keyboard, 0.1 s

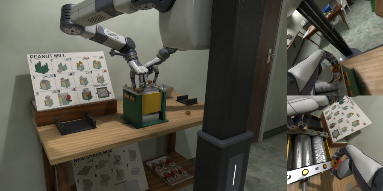R 40 283 1287, 0 100 -1, -99 0 16, 29, tips 14 25 124, 24 68 126, 6 69 126, -10 43 56, -22 42 51. L -25 282 1103, 0 100 0, -69 0 72, 29, tips 14 -25 125, 24 -70 126, 6 -69 126, -10 -42 57, -22 -41 51. Base. Camera 1261, 0 28 96, 100 -1 0

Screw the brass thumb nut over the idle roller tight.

R> q8 L> w1 q8 z3 middle 1 1 0 ring 0 0 4 little 1 1 4
